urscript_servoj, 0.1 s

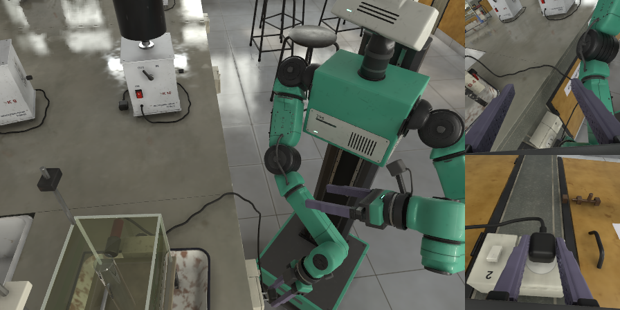R joints 41 -11 -87 53 15 -87 121, 469 30 700, 35 -36 -86, 72 70 0, 35. L joints 32 44 -13 108 -70 85 -66, 387 57 1101, 0 -90 -43, -95 13 -27, 80. Torso joints 736. Camera 868 176 1665, -57 -43 -70, -61 79 1
servoj([0.7152, -0.1930, -1.5153, 0.9250, 0.2693, -1.5209, 2.1148]) # right
rq_move(144) # right
servoj([0.5579, 0.7621, -0.2205, 1.8818, -1.2164, 1.4822, -1.1528]) # left
rq_move(0) # left
set_torso([0.736])

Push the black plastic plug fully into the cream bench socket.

servoj([0.7199, -0.1782, -1.5083, 0.9304, 0.2691, -1.5136, 2.1040]) # right
rq_move(176) # right
